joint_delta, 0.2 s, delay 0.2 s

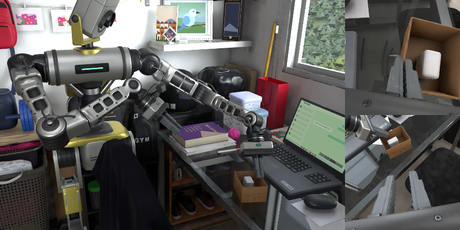R joints 60 -9 -82 108 -156 79 52, 317 236 241, 44 62 -64, 81 -58 0, 22. L joints -9 57 9 79 -96 53 -44, 436 518 59, 58 -20 -79, -33 -94 0, 2. Torso joints 477. Camera 1224 -166 650, -87 37 -34, 39 92 0

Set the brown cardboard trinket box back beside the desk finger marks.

L499499500500499499500520
